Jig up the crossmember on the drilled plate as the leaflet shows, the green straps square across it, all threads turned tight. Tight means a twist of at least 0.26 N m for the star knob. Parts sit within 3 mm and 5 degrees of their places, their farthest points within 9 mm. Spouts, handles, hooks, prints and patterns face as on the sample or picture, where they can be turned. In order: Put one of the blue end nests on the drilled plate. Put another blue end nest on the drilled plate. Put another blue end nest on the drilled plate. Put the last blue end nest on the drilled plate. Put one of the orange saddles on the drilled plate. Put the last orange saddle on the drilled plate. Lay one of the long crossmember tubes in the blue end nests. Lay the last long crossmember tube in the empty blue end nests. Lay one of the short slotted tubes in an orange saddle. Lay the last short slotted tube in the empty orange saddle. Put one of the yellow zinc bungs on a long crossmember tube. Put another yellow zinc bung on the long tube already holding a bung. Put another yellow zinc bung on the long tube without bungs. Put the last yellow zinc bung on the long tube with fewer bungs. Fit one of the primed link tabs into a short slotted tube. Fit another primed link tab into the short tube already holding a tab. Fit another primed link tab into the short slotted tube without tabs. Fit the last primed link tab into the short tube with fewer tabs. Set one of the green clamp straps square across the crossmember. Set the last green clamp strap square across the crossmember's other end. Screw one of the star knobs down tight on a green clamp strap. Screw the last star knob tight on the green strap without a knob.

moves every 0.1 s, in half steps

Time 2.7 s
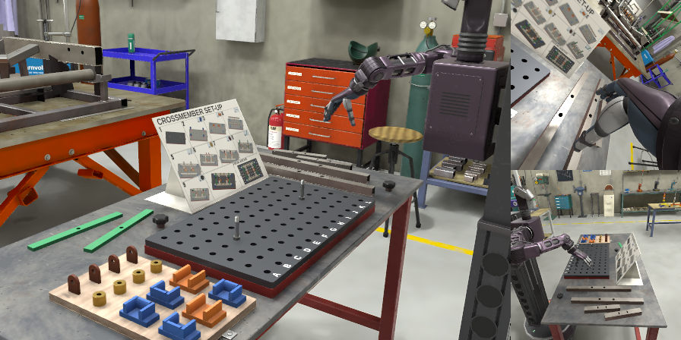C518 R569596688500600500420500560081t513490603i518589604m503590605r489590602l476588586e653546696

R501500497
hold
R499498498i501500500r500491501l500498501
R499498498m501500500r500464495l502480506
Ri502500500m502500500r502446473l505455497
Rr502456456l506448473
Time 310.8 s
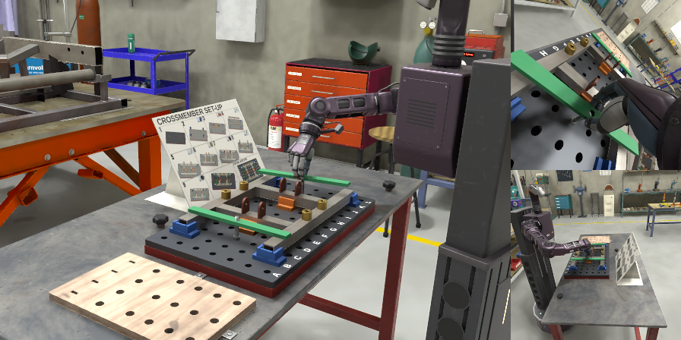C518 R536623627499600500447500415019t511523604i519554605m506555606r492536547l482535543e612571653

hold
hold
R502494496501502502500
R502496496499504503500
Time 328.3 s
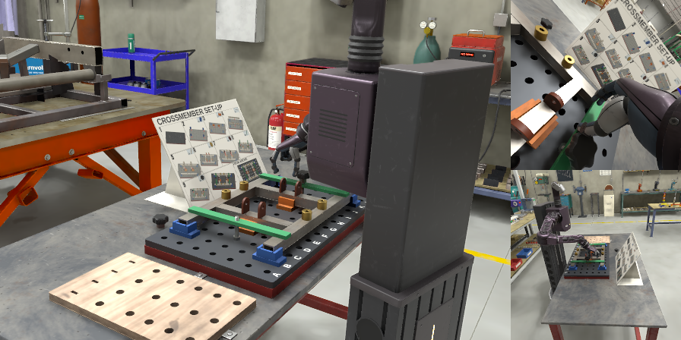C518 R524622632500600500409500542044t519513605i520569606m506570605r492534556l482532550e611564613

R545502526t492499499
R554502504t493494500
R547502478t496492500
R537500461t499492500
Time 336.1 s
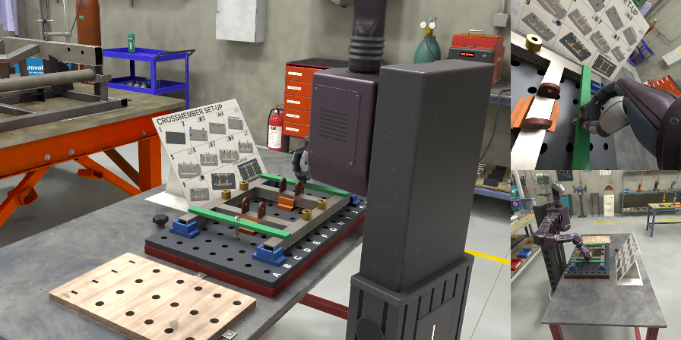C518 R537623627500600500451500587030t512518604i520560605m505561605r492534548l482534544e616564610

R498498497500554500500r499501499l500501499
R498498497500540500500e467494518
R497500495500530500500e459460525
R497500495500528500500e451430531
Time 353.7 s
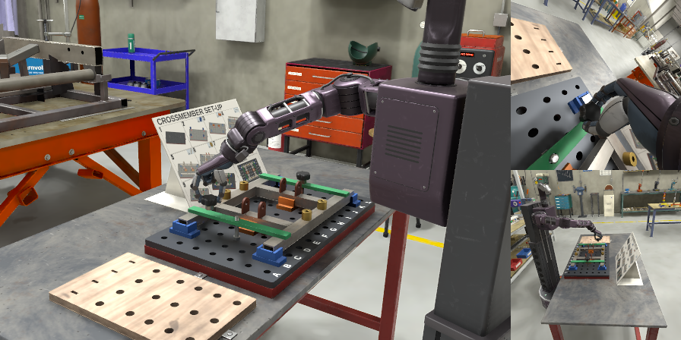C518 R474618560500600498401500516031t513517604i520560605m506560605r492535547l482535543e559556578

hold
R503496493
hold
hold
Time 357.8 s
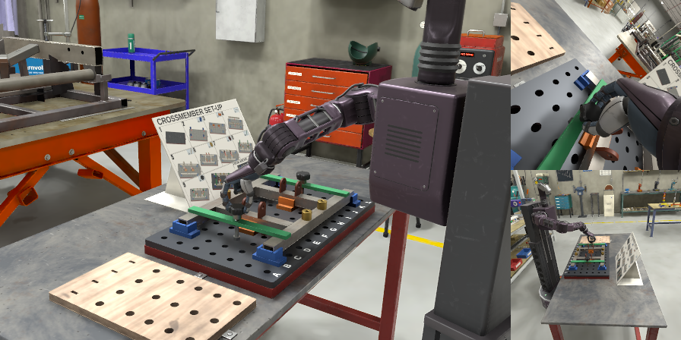C518 R491621555500600500411500545034t512515605i520561606m505561606r492536547l482535542e567562582

R491500489t500496500i500504500m500504500
R482500486t501493500i500509500m500509500r500500501l500500501
R474500485t501493500m500507500r500498503l500499502
R461500491i500504500r500499505l501498505
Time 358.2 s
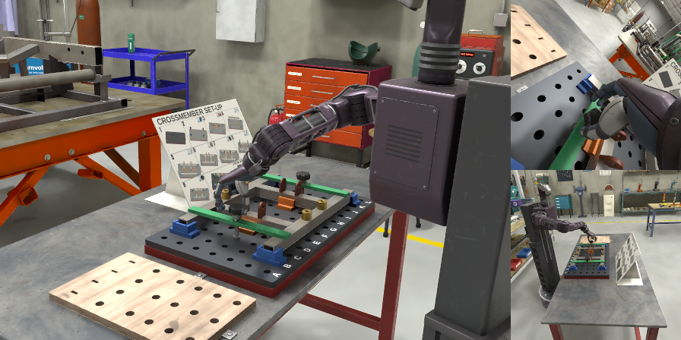C518 R487622553500600500411500545050t512506604i520569606m505569606r492534549l481534544e564563580

R452500499r500499503l500499503
R456500516t500501500r500500502l500500502
R466500533t499503500r500500502l500500501
R489498547t498505500e510490508
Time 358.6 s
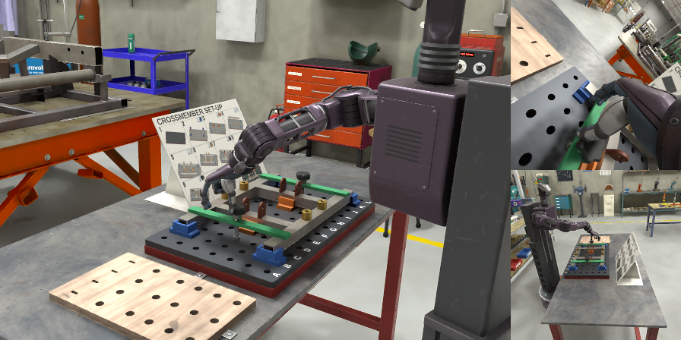C518 R479622556500600500411500545052t518505604i520569606m505570606r492534552l482533547e559563577

R511500552t495506500l500500501
R536500543t491504500r500500502l500500501
R553502524t489499499l501500501
R556502496t491493500l501500501
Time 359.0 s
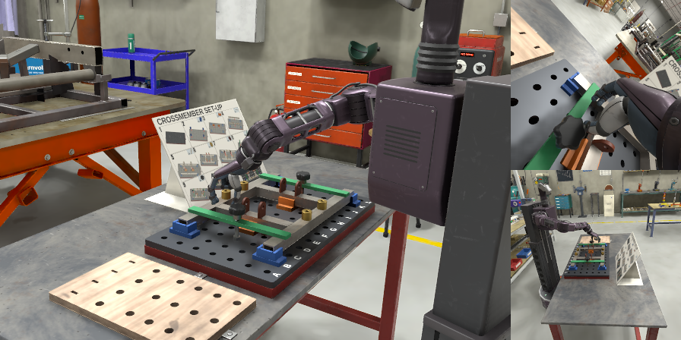C518 R485622564500600500411500545040t510517604i520569606m505570606r492534555l482533548e565562581

R547502470t496490500r500500501l500500501
R527502453t499491500l500500502
R503502448t502495500
R479500454t504499500e465496482
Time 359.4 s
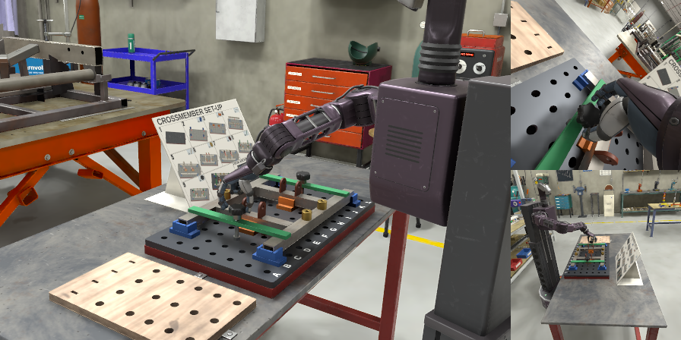C518 R490622557500600500411500545050t508507604i520569606m505570606r492534555l482533550e567563582

R463498467t505502501e460496478
R455498488e462500477
R453500508t503505501e472500482
R464500532t502507500
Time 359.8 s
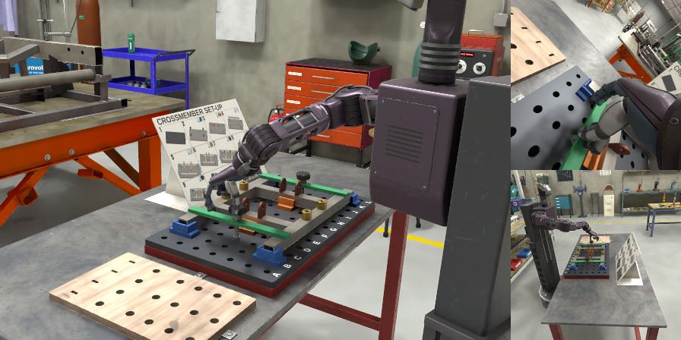C518 R481622554500600500411500545052t515505605i520569606m505570606r492534555l482533550e560563578

R479500546t500508500
R506500551t497507500
R529502546t493504500
R547502527t492500500
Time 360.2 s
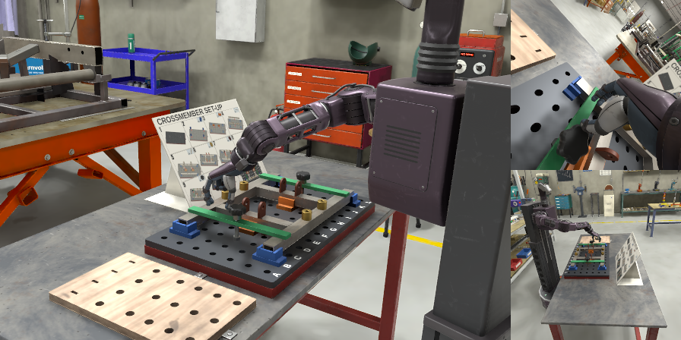C518 R481622562500600500411500545039t517518604i520569606m505570606r492534555l482533550e563562579

R556502503t492494500
R549502476t495491500
R536502459t499490500
R517502459t501491500e496502498
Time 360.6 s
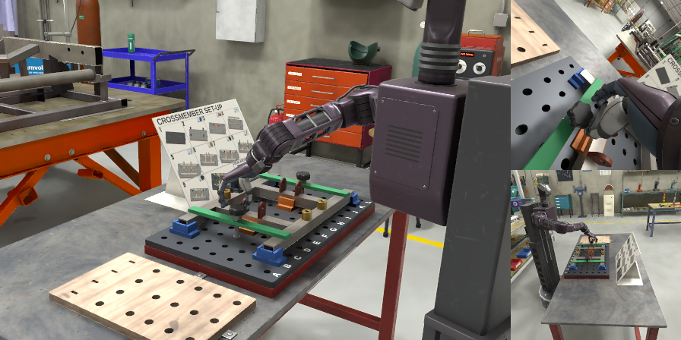C518 R490622559500600500411500545046t507511604i520569606m505570606r492534555l482533550e569563583

R505500466t503493500e491494496
R497498480t504497500e491494496
R498500489t503501500e493498497
R499500494t502503500e496502498
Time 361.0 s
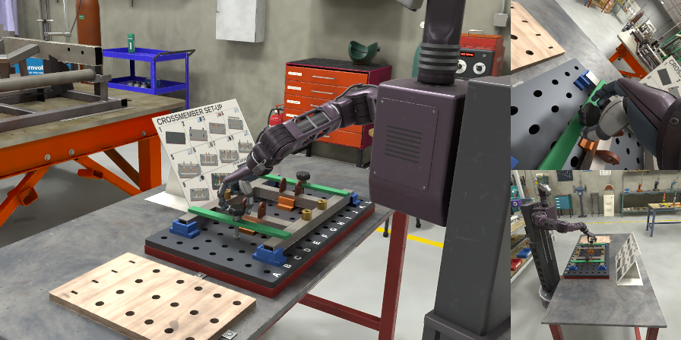C518 R490622556500600500411500545050t512507604i520569606m505570606r492534555l482533550e567562582

hold
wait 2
R499498494
R495498492
R488498484
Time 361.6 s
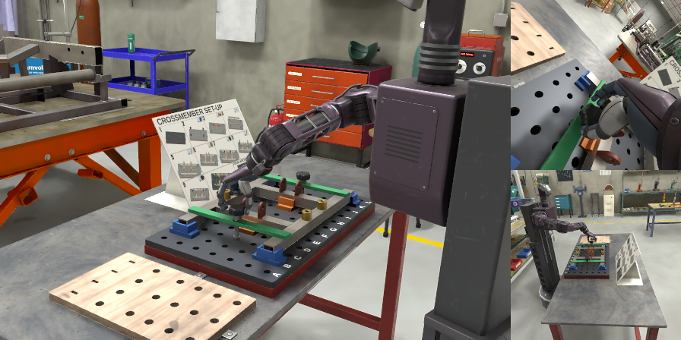C518 R490622555500600500411500545048t512509604i520569606m505570606r492534555l482533550e566563581

R479500482
R465500486
R456500494t502503501
R458500512
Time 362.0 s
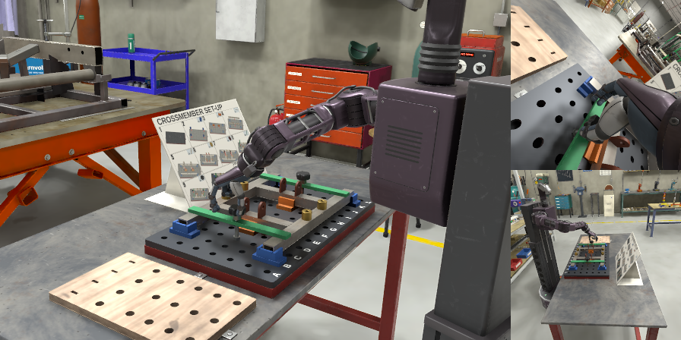C518 R484622553500600500411500545050t513507604i520569606m505570606r492534555l482533550e561563578

R466500528t500504500
R482500542t498506500
R498500546t496506500
R520500544t494504500
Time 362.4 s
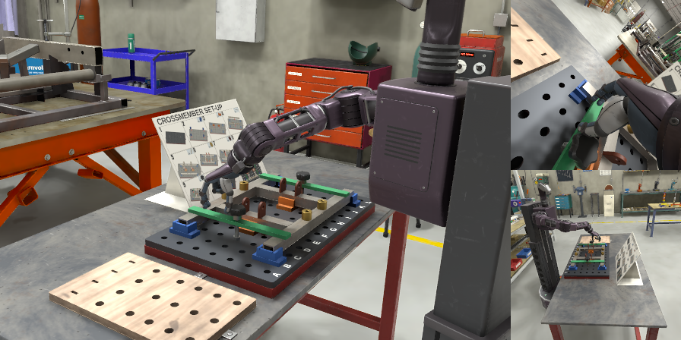C518 R479622559500600500411500545044t518513605i520569606m505570606r492534555l482533550e560563578

R537500533t492500499e539492525
R549502514t493496499e538494523
R550502493t495492500e536498520
R541502472t498491500e521502511
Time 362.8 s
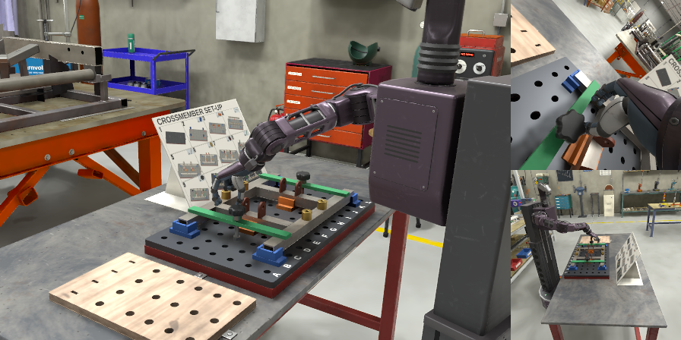C518 R486622564500600500411500545040t510517604i520569606m505570606r492534555l482533550e567562582

R528500461t500491500
R512500462t502495500
R501500468t503499500
R497500480t503502501
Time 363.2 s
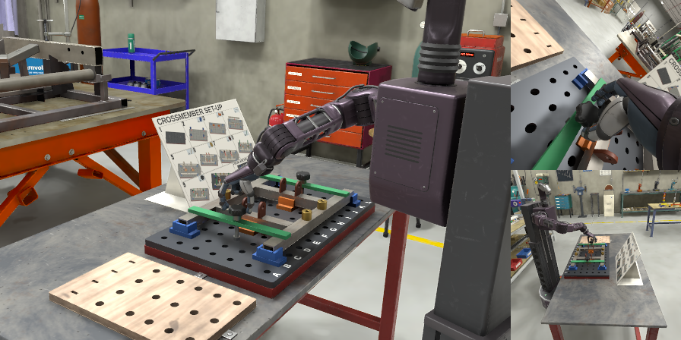C518 R491623557500600500411500545050t510507604i520569606m505570606r492534555l482533550e568563582

hold
R499498494
hold
hold
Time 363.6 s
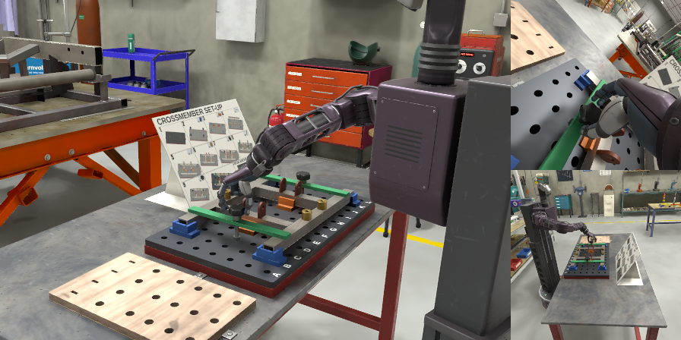C518 R490622555500600500411500545047t512510605i520569606m505570606r492534555l482533550e567563582

hold
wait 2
R492498491
R480498484
R466498483
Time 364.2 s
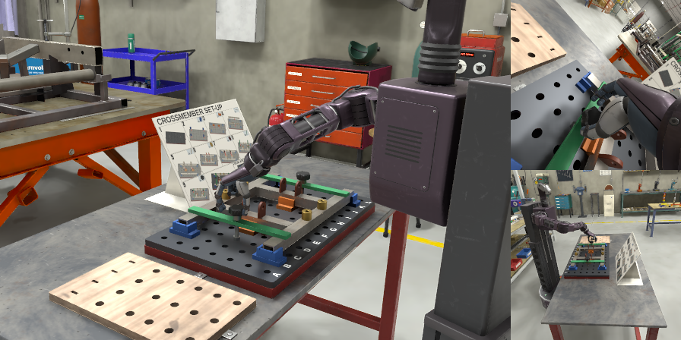C518 R488622554500600500411500545050t511507605i520569606m505570606r492534555l482533550e565563581

R456500490
R455500507t502504499
R462500526t501507499
R482500542t499508499
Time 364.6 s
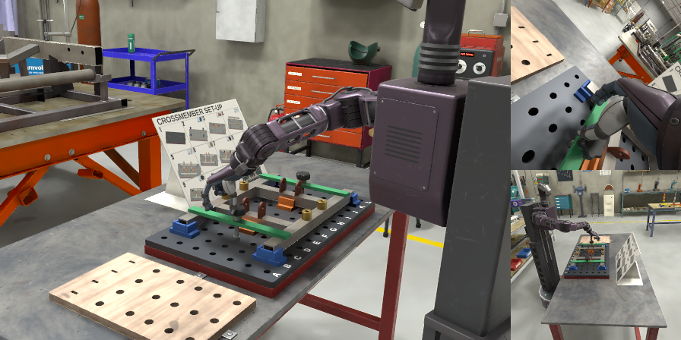C518 R480622556500600500411500545049t518507604i520569606m505570606r492534555l482533550e560564577

R500500549t496507500e517490513
R526500545t493504500
R543502532t491499500
R554504507t491494500
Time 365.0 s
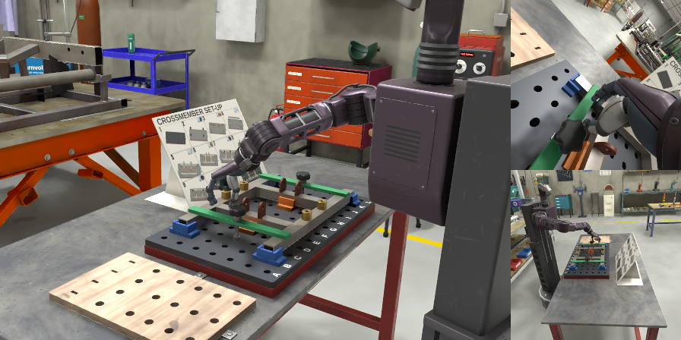C518 R484622563500600500411500545037t512520603i520569606m505570606r492534555l482533550e564562581

R549504481t494490501
R534502460t498489501
R514502451t501490501
R489500453t503492500
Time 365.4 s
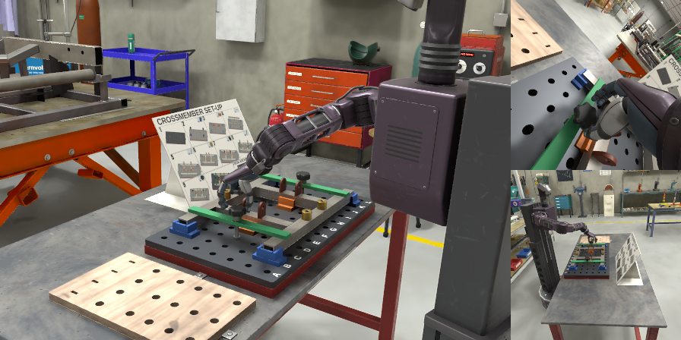C518 R490623557500600500411500545049t506508604i520569606m505570606r492534555l482533550e568564582

R470500460t505495500e460500478
R457500480t505499500
R455500500t504501500
R462498522t504505501
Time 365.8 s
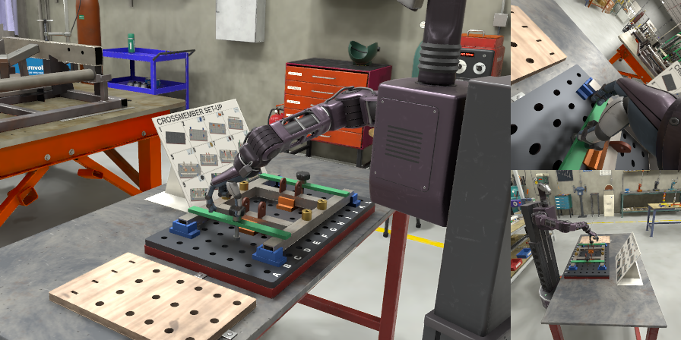C518 R483623553500600500411500545056t513501604i520569606m505570606r492534555l482533550e561564578

R474500538t501508500
R496500547t498509500
R518502548t494509500
R538502535t492504500
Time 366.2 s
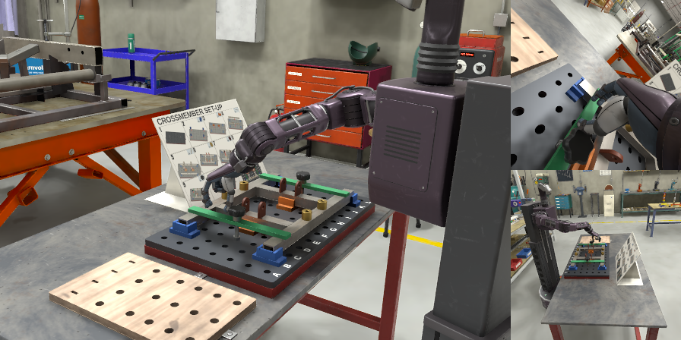C518 R481622561500600500411500545039t521518604i520569606m505570606r492534555l482533550e562563579

R551504518t490497500
R550504490t489490501e533494519
R542504469t493486501
R522500460t497486501
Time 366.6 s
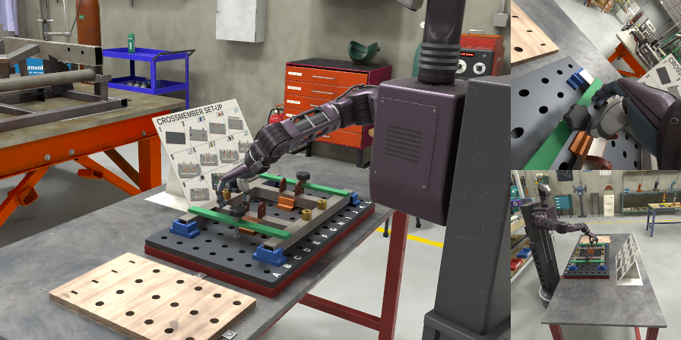C518 R489623560500600500411500545044t506513604i520569606m505570606r492534555l482533550e568563582

R508500464t501489500
R499500475t504493500
R500500486t505498500
R513500499t504503500
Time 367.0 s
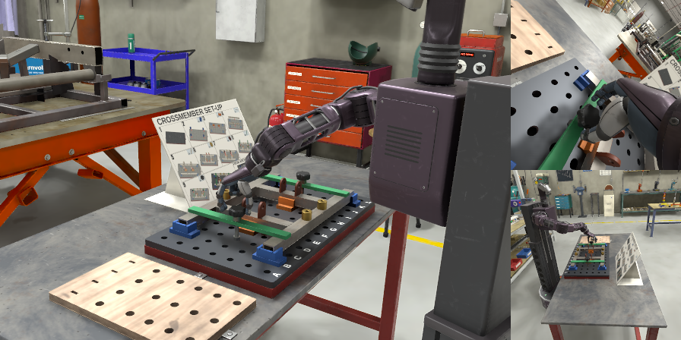C518 R490623556500600500411500545052t510504604i520569606m505570606r492534555l482533550e567564582

R525500503t503505500
R522500501
R510500494
R496498486
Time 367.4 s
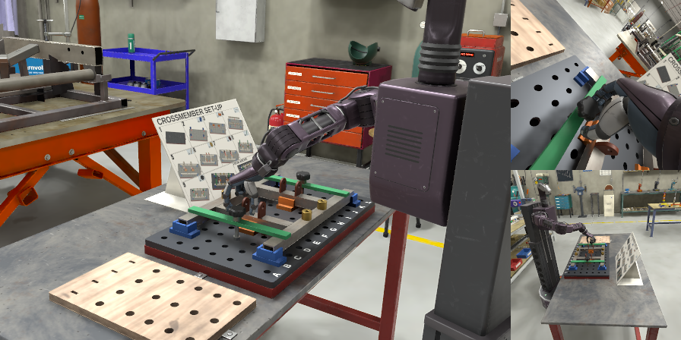C518 R493623556500600500411500545048t512509604i520569606m505570606r492534555l482533550e570564583

R488498484
hold
hold
R499500498
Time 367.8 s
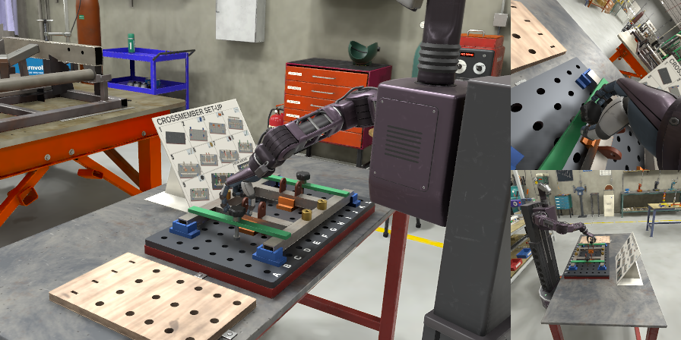C518 R492623555500600500411500545048t512509604i520569606m505570606r492534555l482533550e568564582

hold
hold
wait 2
R501500497500480500500
R501500497500456500500
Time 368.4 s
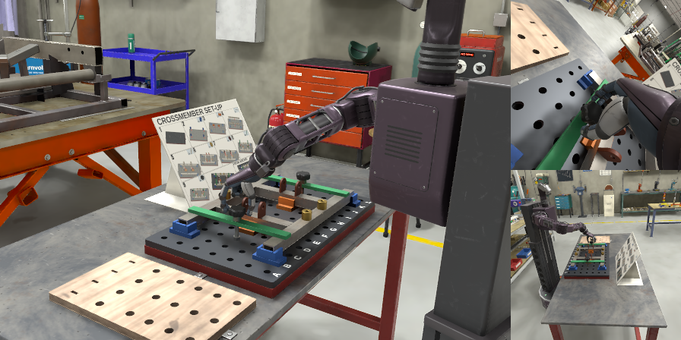C518 R491623555500600500409500541048t512509604i520569606m505570606r492534555l482533550e568564582

R502500499499426498500e528468518
R501500497499406498500
R501498497500406500500e501438506
R499496498499418503500
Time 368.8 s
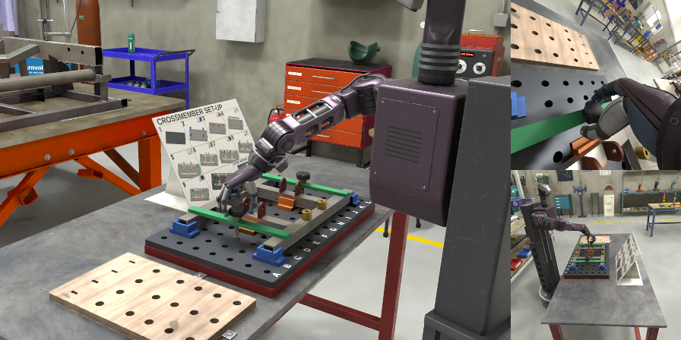C518 R492623555501600500402501479048t512509604i520569606m505570606r492534555l482533550e571556585

R497496499501426502500
R497496499500436500500
R499498498500446500500t500501500m500498499
R501500497498462501500t500505500i500496499m500494499
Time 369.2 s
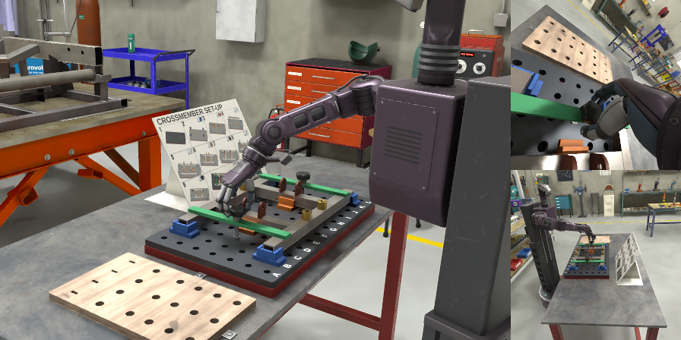C518 R491623555501600500416501445048t512509604i520569606m505569606r492534555l482533550e570557584

R501500494498476501500
R500500496500488500500t500505500i500495499m500495500
Rt500504500i500495500m500496500
R501500497t500504500m500496500
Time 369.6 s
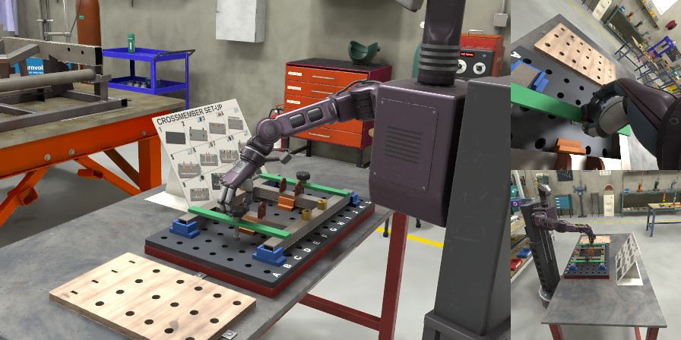C518 R491623555500600500423500436035t512515604i520563605m505563605r492534555l482533550e570560584

R501500497500504500500i500496500m500501500
R502500499500516500500t500499500i500501500m500499500
R502500499502534499500t501513498i499494499m500493498r500500499l500500499
R502498499502550499500t503525493i498488497m500487496r500500497l500500498e499446503
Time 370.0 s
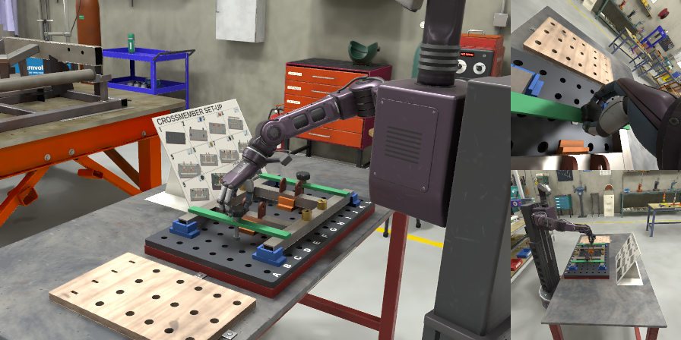C518 R491623555500600500415500448033t512518604i520562605m505563605r492534555l482533550e570558584

R501498497502560499500t504532489i498483496m499482494l501500498
R502500496500564500500t503530489l501500498
R501500494500576500500t503531488i498482495m499481493r500500498l501500498
R501498497500590500500r500500498
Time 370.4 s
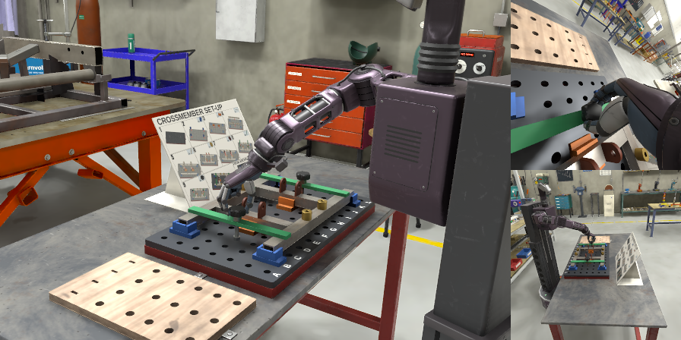C518 R491623555501600500400501492031t512519604i520561605m505563605r492534552l483533547e569550584

R499498498501600502500r500500498l500500498e502586496
R501498497501604502500r500500498l500500498e480574484
R502498499500606500500e451522471
R501498497500604500500r500500498l500500498e421462457
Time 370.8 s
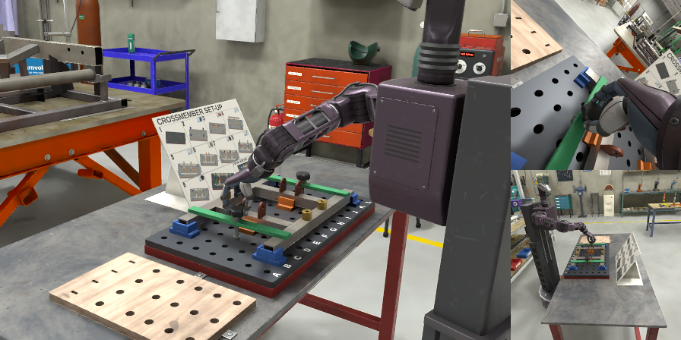C518 R491623555500600499418501558031t512519604i520561605m505562605r492534550l482533545e565561581

R502498499502596499500e417440450
R502498499503584501500e423442449
R503498501502568499500i498484496r500501499l500501499
R504498500500554500500e454454456
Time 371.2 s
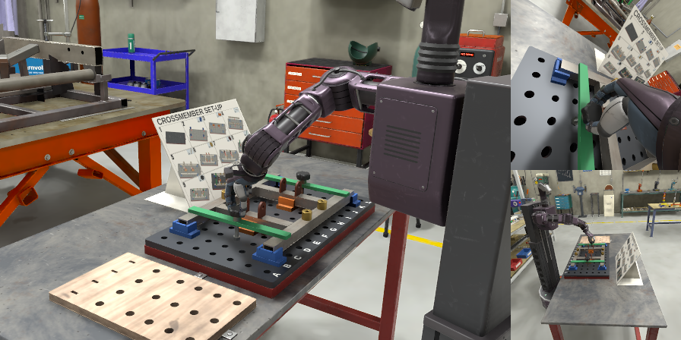C518 R491623554500600500459500591030t507519604i520560605m506563605r492534548l482534543e551551572

R506498501500542500500t509532488e461462461
R506498501500534500500e470472467
R507496500499524498500t512532488i498486496r499501499l500501499
hold
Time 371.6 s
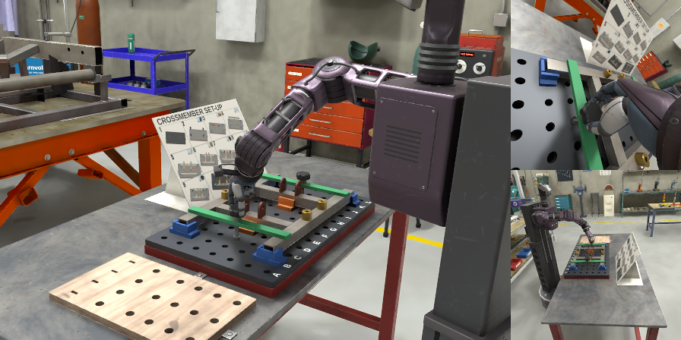C518 R491623555500600500477500597029t508519604i521560605m504560605r492535547l482535543e545545566

R502498499
R501498497500502500500t512532487i497485495m500485494r500501500
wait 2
Rt509523493i498489497m500490497
R499498498500500500500t503507499i499497499m500497499
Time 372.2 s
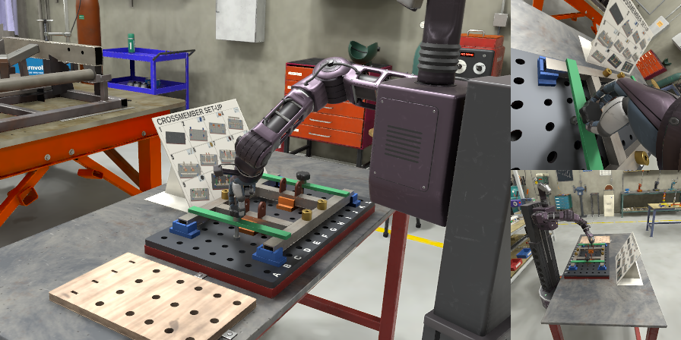C518 R492623555500600500477500597029t508519604i522560605m504560605r492536547l482535542e545545565

R499498498500496500500t500498500i500501500m500501500
R501498497500492500500t500497500i500503500m500503500e503486501
R501498497500476500500t501494500i500505500m500505500r500499500e507474503
R501498497500458500500t503490500i499511500m501511500r500500501l500500502
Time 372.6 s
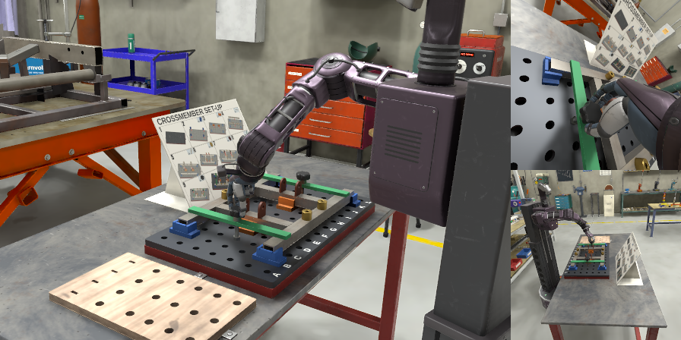C518 R491623555500600500466500594038t508514604i522564605m504564605r492536547l482535542e546543566

R501500497500434500500t504493500i499507500r500497503l501498503
R502500499500414500500t503497500i499503500m501504500r500498506l501498505e556514555
R502500499500402500500t502500500m501499500r500499503l500499503e577532570
R503500501500400500500r500500502l500500502
